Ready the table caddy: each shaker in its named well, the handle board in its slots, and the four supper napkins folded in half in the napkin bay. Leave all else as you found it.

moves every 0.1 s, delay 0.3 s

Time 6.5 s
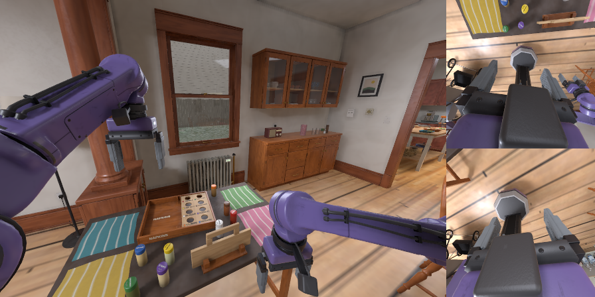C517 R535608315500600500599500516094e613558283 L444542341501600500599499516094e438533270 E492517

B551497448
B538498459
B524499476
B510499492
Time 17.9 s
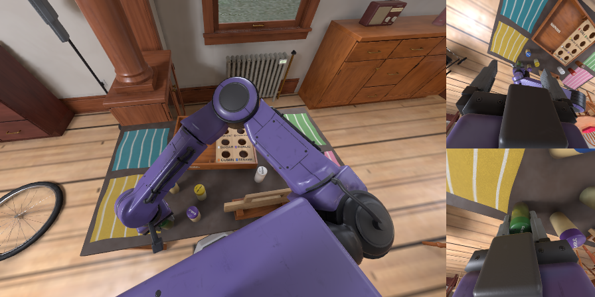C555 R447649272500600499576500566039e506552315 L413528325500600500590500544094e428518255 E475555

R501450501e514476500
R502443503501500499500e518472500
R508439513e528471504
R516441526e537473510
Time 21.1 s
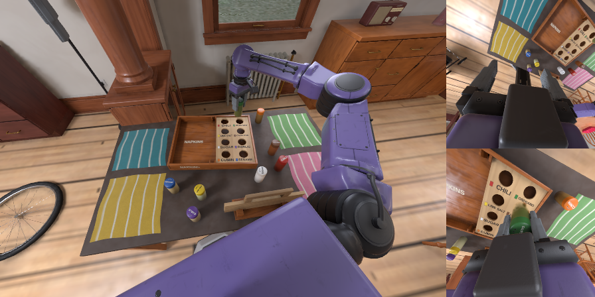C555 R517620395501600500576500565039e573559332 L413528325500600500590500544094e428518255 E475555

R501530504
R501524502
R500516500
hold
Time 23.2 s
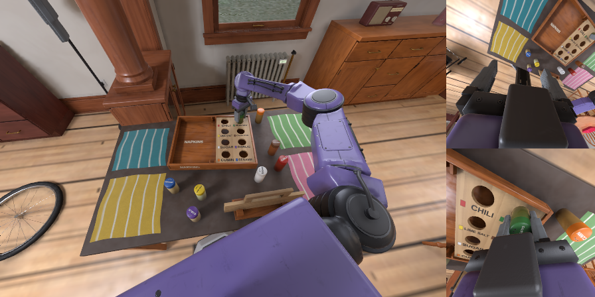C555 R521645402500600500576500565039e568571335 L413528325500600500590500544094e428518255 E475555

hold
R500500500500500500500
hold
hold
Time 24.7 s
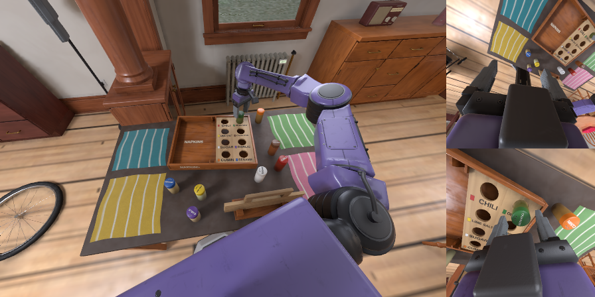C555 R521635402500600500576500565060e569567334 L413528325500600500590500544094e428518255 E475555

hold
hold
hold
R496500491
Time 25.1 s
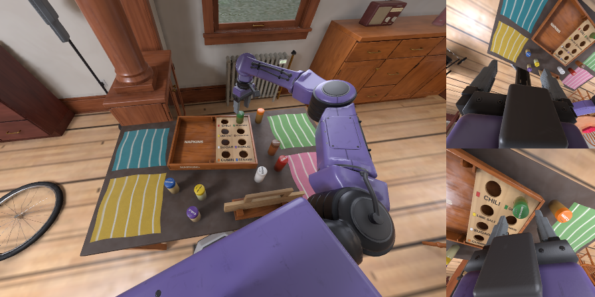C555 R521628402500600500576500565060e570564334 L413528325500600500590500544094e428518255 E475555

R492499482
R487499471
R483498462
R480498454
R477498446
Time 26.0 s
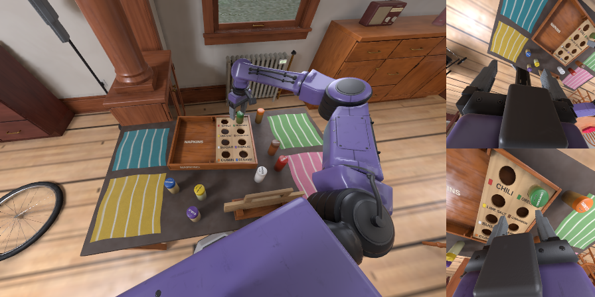C555 R515628388500600501576500565060e576561331 L413528325500600500590500544094e428518255 E475555

R469498430e500491498
R469498429e495491500
R469498430e490491502
R469498430e485489503
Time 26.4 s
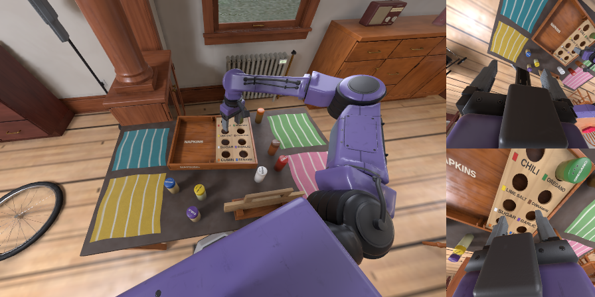C555 R505627366500600501576500565060e580557329 L413528325500600500590500544094e428518256 E475555

R469498430e480487504
R469498430e475485504
R469498430e470485505
R469498430e465484504
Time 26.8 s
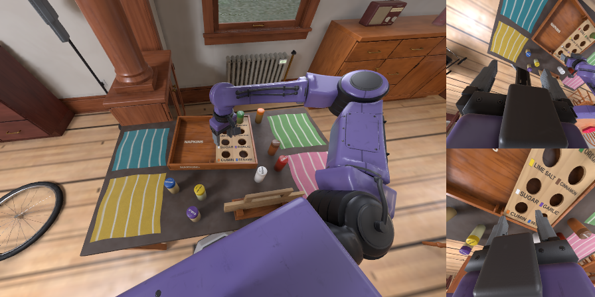C555 R496626345500600501576500565060e576555330 L413528325500600500590500544094e428518255 E475555

R469498431e460484504
R470499431499499500500
R472506436
R475514442
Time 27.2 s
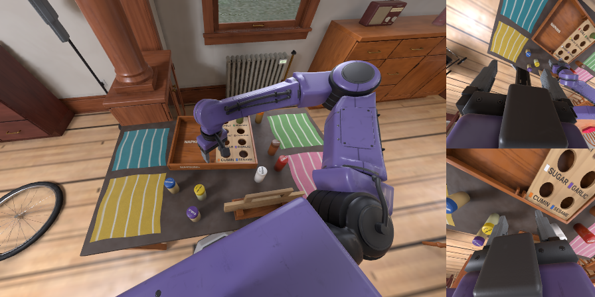C555 R488626326500600501576499565060e570551331 L413528325500600500590500544094e428518255 E475555

R481527456e459505503
R487537470e467515505
R493542484e477522507
R497542493e483522506
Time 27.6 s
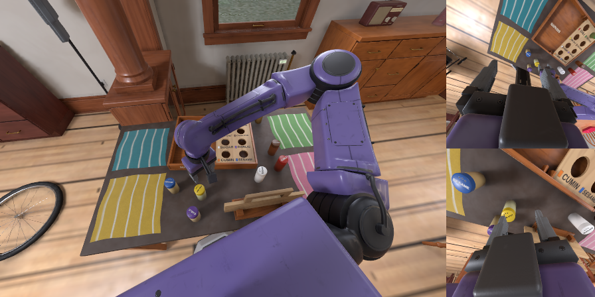C555 R480627307500600501576499566060e556546331 L413528325500600500590500544094e428518255 E475555

R499538498e489522506
R499533499
R500526499
R500520499
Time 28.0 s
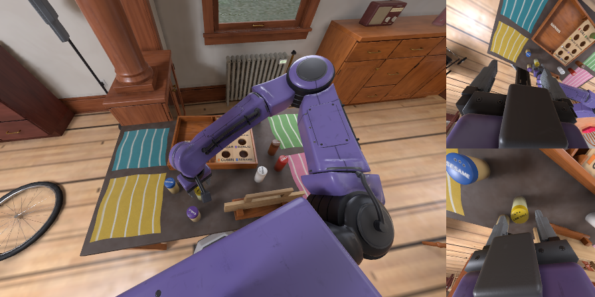C555 R477638299500600500575500566060e547551332 L413528325500600500590500544094e428518255 E475555

R500513499
R500507500
hold
hold
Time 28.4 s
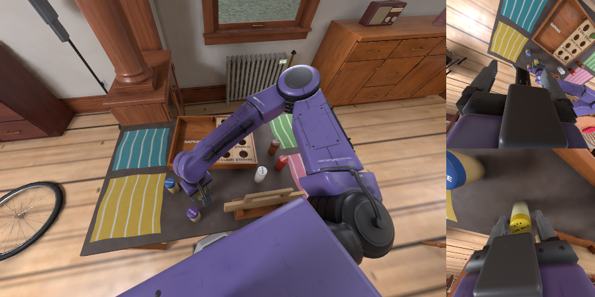C555 R477648299500600500575500566060e544556334 L413528325500600500590500544094e428518255 E475555

hold
R500500500500500500495
hold
R500500500500500500495
hold
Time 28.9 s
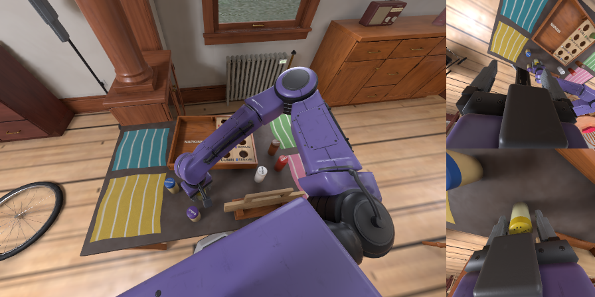C555 R477649299500600500575500566060e543557334 L413528325500600500590500544094e428518256 E475555

R500500500500500500495
hold
R500500500500500500495
hold
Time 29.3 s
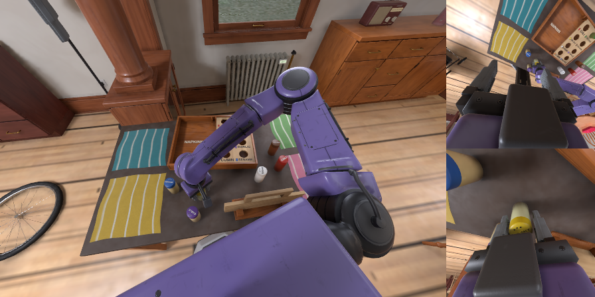C555 R477649299500600500575500566050e543557334 L413528325500600500590500544094e428518256 E475555

R500500500500500500495
hold
hold
hold
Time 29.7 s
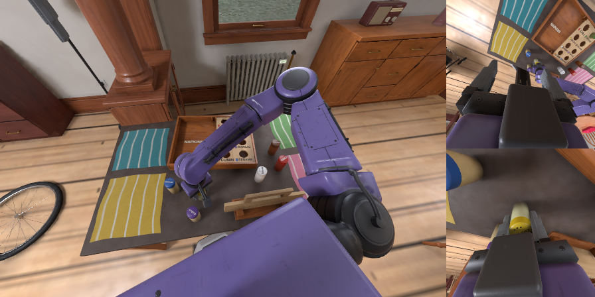C555 R477649299500600500575500566040e543557334 L413528325500600500590500544094e428518256 E475555

R500492500
R500484500
R500472500e508485497
R500463500e511481496
R500453499e514476494
R501445500e516472492
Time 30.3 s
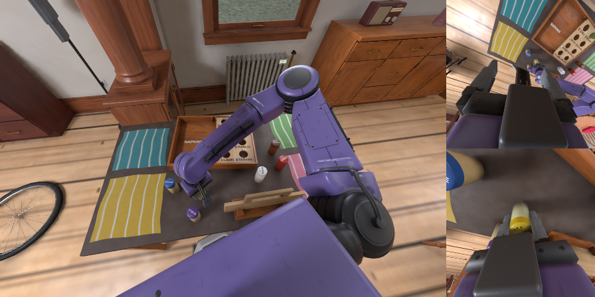C555 R477647299500600500575500566039e544556334 L413528325500600500590500544094e428518255 E475555

R502438504e520469490
R504436511e525471489
R509448529e532482492
R514464546e537495496
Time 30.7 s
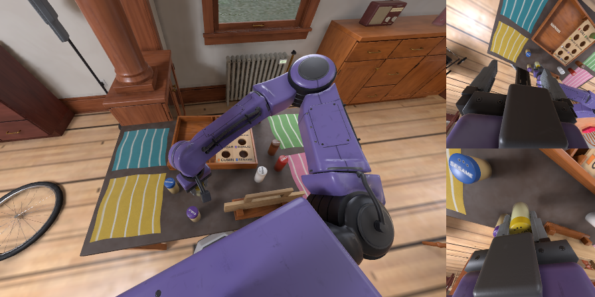C555 R477633299500600500575500566039e548549332 L413528325500600500590500544094e428518256 E475555

R519481562e540507499
R521491570e538514501
R523497573e534517501
R523499573e529517501
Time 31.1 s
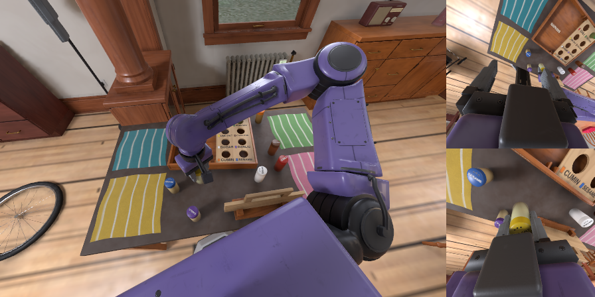C555 R479618308500600500575500566039e556543330 L413528325500600501590499544094e428518256 E475555

R523501573e524516500
R523501573e519515500
R523501573e513514501
R523501574e509513502
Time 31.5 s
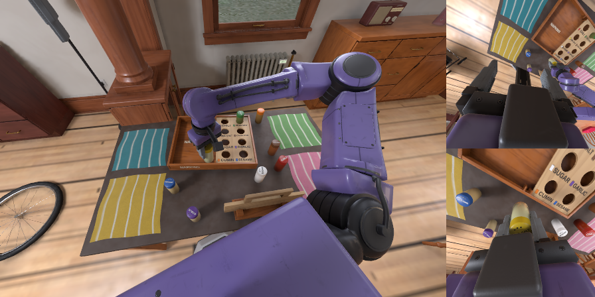C555 R485616329500600499575501566039e567547330 L413528325500600500590500544094e428518255 E475555

R523500574501501500500e504512503
R523501573e499511504
R522501571e495510504
R521503568e491510505
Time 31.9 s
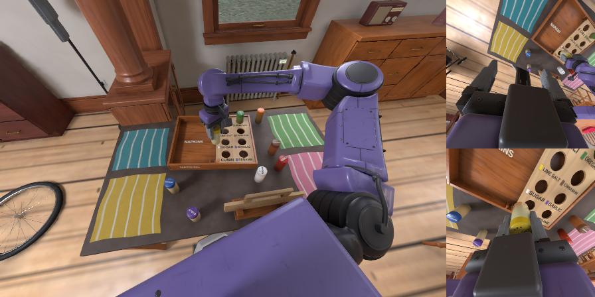C555 R492617354500600499575501566039e573553331 L413528325500600500590500544094e428518255 E475555

R518512559e489513506
R514522547e488517507
R509532531
R505538517
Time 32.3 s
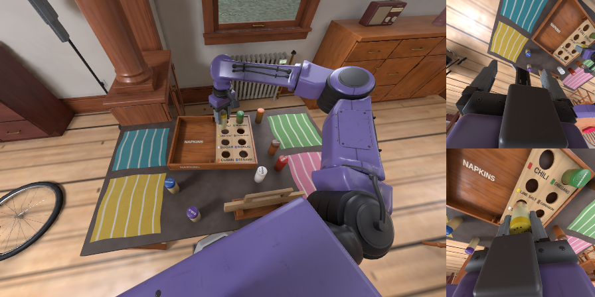C555 R498617372500600499576501565039e572555332 L413528325500600500590500544094e428518255 E475555

R501538507
R500535502
R499529500500500500500
R500523500
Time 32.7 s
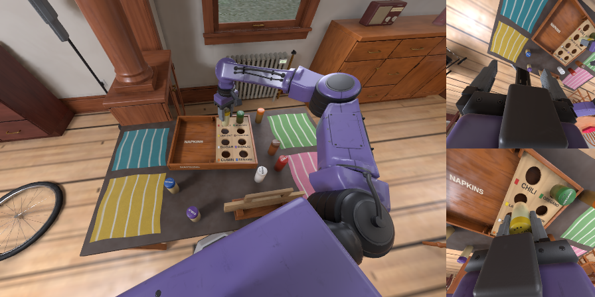C555 R501627382500600500576500565039e568561334 L413528325500600500590500544094e428518256 E475555

R500515500
hold
hold
hold
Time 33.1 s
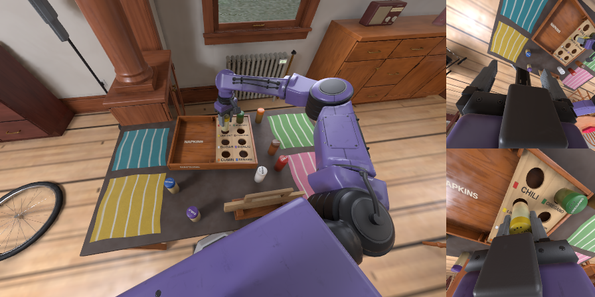C555 R501635382500600500576500565039e567564334 L413528325500600500590500544094e428519256 E475555

hold
R499501499
R498503499
R498505499501500500500
R499507500
R500510500e501507501
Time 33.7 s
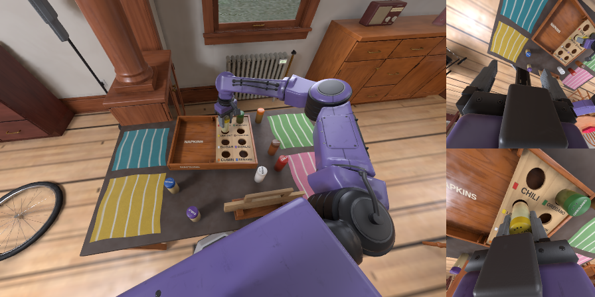C555 R501636382500600500576500565039e567564334 L413528325500600500590500544094e428518256 E475555

R500513500
R500516500
R500517500
R500516500
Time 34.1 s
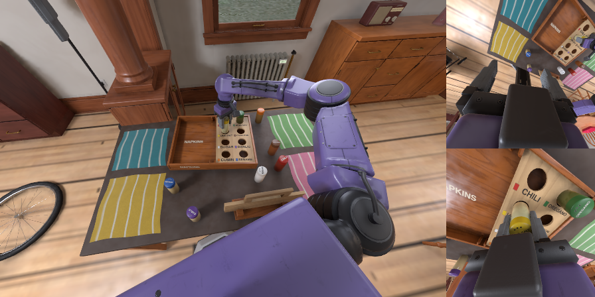C555 R500638382500600500576500565039e567566335 L413528325500600500590500544094e428518256 E475555

R500513499
R500510500
R500507499
hold
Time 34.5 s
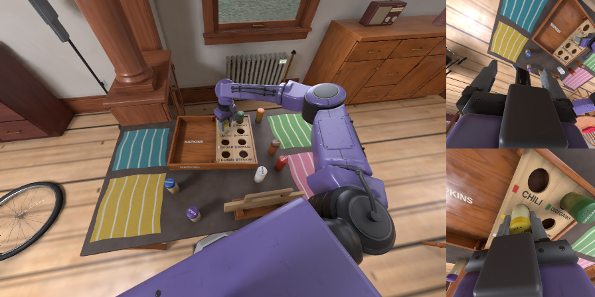C555 R500643382500600500576500565039e566567335 L413528325500600500590500544094e428518255 E475555

R500502500
hold
hold
hold
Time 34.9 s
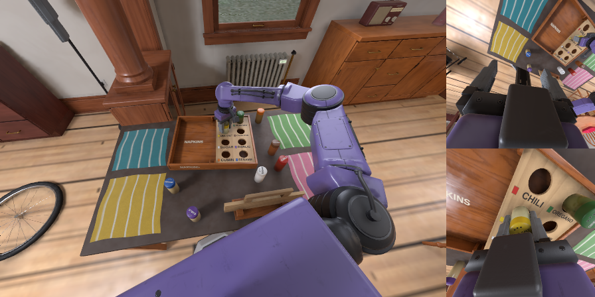C555 R500646383500600501576500565039e566568335 L413528325500600500590500544094e428518256 E475555

R500502500500500500521
hold
hold
hold
hold
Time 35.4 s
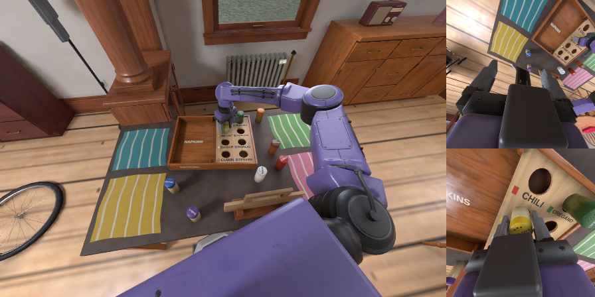C555 R500646382500600500576500565060e566569335 L413528325500600500590500544094e428518256 E475555

hold
R500496499
R500491500
R500483500
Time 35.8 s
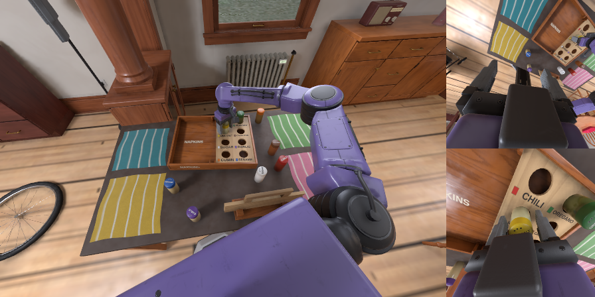C555 R500646382500600500576500565060e566569335 L413528325500600500590500544094e428518255 E475555

R500476500
R500470500e504490498
R500466500e504489498
R500466500
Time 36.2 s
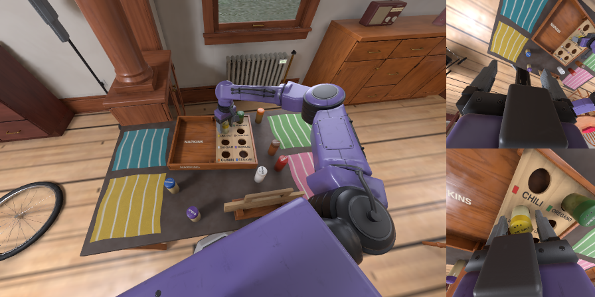C555 R500643382500600501576500565060e566568335 L413528325500600500590500544094e428518255 E475555

R500468500
R500474500
hold
hold
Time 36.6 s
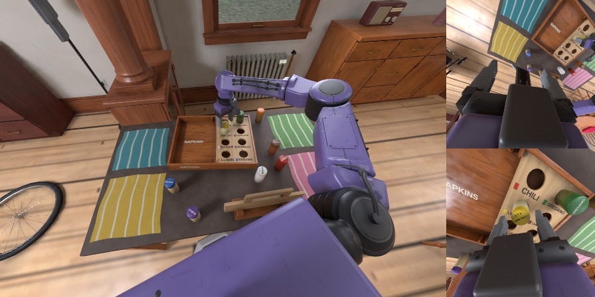C555 R500632382500600501576500565060e568563334 L413528325500600500590500544094e428518256 E475555

R500497500
hold
hold
R498500490
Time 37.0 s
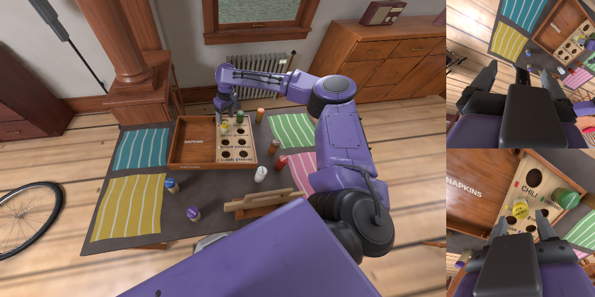C555 R500628383500600501576500565060e568561334 L413528325500600500590500544094e428518256 E475555

R495499480
R491499467
R488498458e510495497
R485498447e510494496
R483498439e510493496
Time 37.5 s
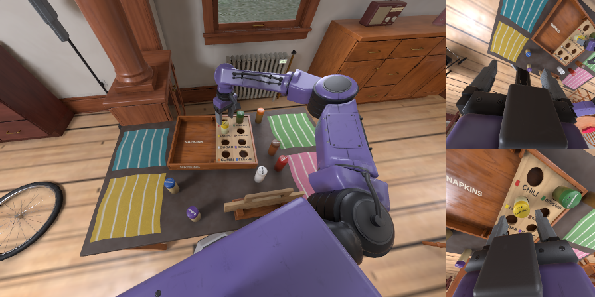C555 R500628379500600501576500565060e569560333 L413528325500600500590500544094e428518256 E475555

R481498432e504491497
R480497428499500500500e501489497
R479497425e496490499
R479497424
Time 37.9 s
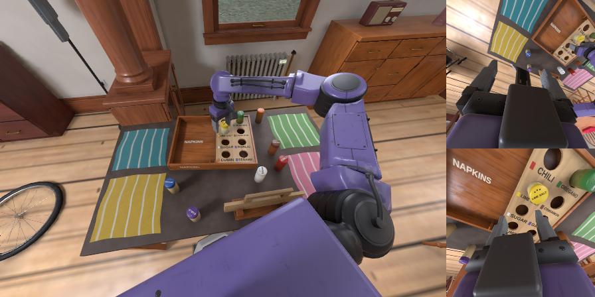C555 R496628367500600501576499565060e572559332 L413528325500600500590500544094e428518256 E475555

R479497423
R479497423
R478497423e474484501
R479498423e469485501
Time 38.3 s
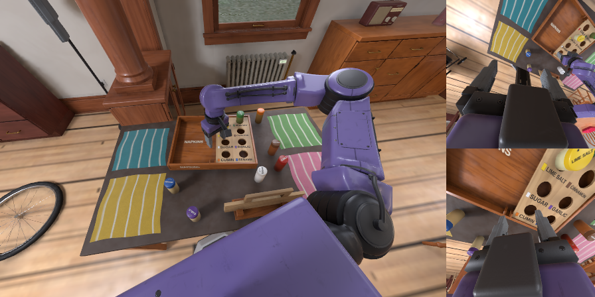C555 R490627342500600501576500565060e571555332 L413528325500600500590500544094e428518255 E475555

R479498423e463485500
R479498423e458483498
R479497423e452482496
R479498424e448482493
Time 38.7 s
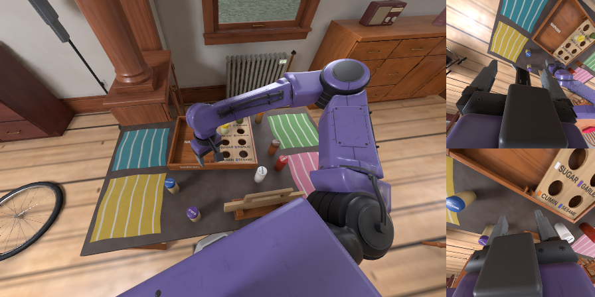C555 R483626319500600501576499565060e562550332 L413528325500600500590500544094e428518255 E475555

R479502427e445485491
R481510432e444490489
R485523445e449501492
R489535461
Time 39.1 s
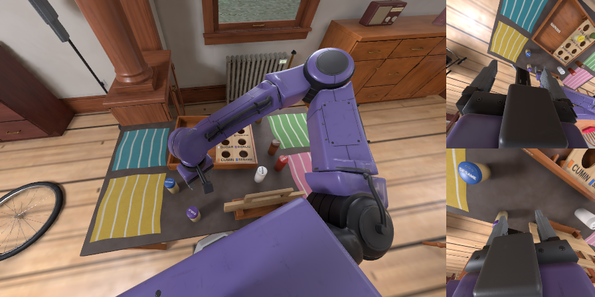C555 R477625297500600501576499565060e547544330 L413528325500600500590500544094e428518255 E475555

R493543477
R497544489e476523502
R499540496
R500535499
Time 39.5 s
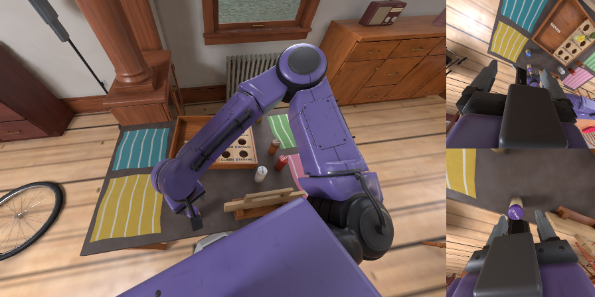C555 R474630281500600501576499565060e536543328 L413528325500600500590500544094e428518256 E475555

R500528500
R500522499
R500514499
hold
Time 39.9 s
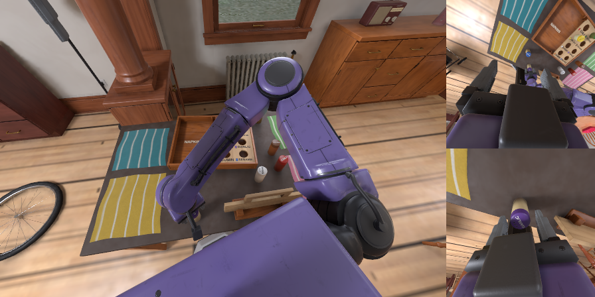C555 R473643279500600500576500565060e529550328 L413528325500600500590500544094e428518256 E475555

hold
hold
hold
R500500500499499500495
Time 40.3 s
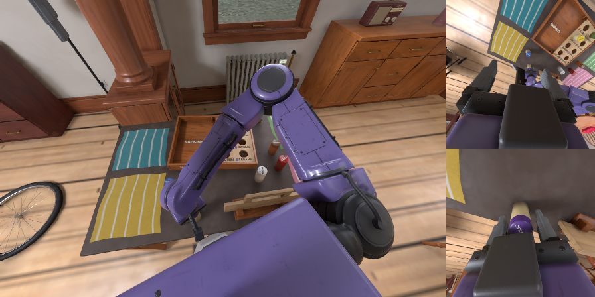C555 R473648278500600500576500565060e527553328 L413528325500600500590500544094e428518256 E475555

hold
R500500500499500500495
R500500500500500500500
R500500500500500500495
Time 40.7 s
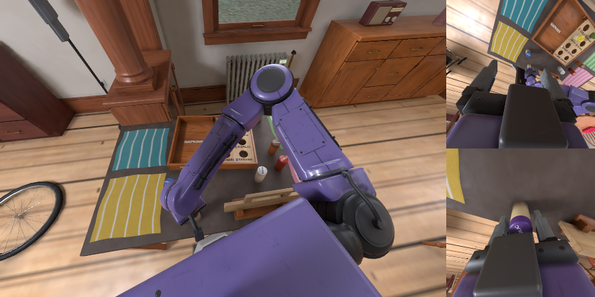C555 R473649278500600500576500565055e527553328 L413528325500600500590500544094e428518256 E475555

hold
R500500500500500500495
hold
R500500500500500500495
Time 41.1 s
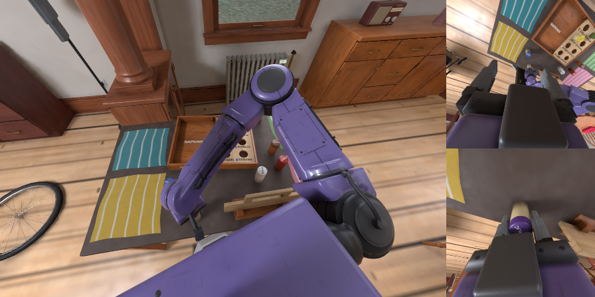C555 R473649278500600499576500566045e527553328 L413528325500600500590500544094e428518256 E475555

hold
R500499500500500500495
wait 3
R500492500e504497501
R500484500e506493500
R500472500e510486499
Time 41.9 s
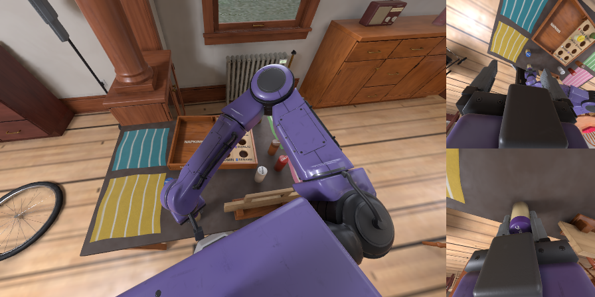C555 R473648278500600499576500565039e527553328 L413528325500600500590500544094e428518256 E475555

R500464500e512480497
R500453500e516475496
R501445501e519471494
R503438504e526469494
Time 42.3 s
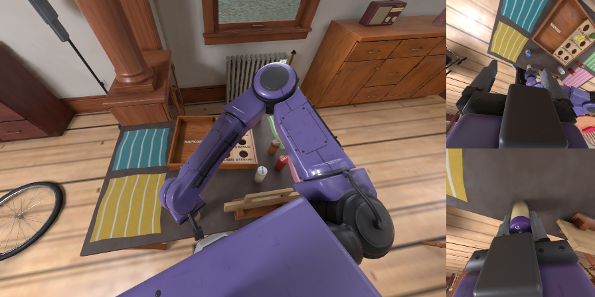C555 R473644278500600499576501565039e529550328 L413528325500600500590500544094e428518256 E475555

R507437511e534471494
R517449527e547481499
R526465543e559495505
R534481556e567507508
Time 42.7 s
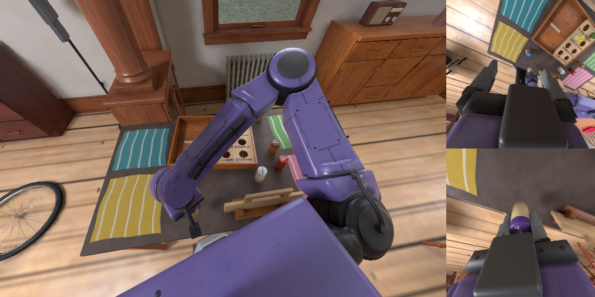C555 R473628279500600499576501565039e537541327 L413528325500600500590500544094e428518255 E475555

R538492563e569516507
R540498566e568520503
R541500567501500499500e566521498
R541501567e562523494
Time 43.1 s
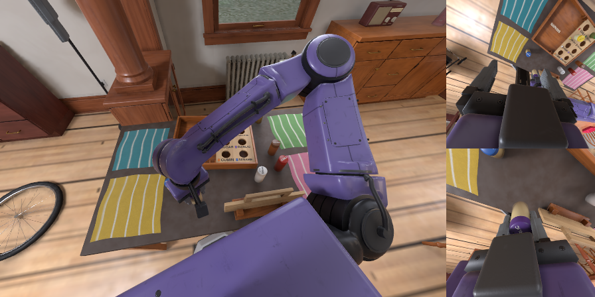C555 R478617289499600499576501566039e550540328 L413528325500600501590499544094e428518256 E475555

R541501567e557523491
R541501567e551523489
R540501567e545522488
R541501567e539521488
